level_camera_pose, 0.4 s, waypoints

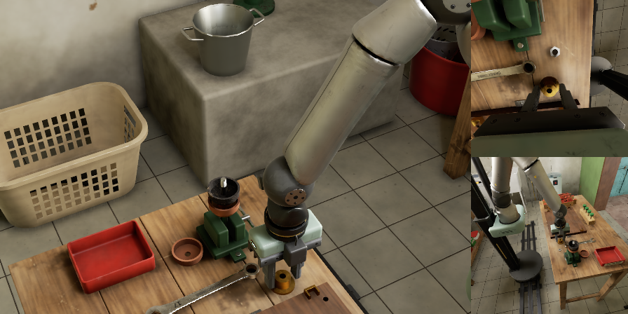R 76 946 745, 0 100 0, 91 0 42, 39. Camera 973, 0 67 74, 100 0 0
R519737436500600500591500542039

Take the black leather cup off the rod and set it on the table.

R519735436500600500591500542039
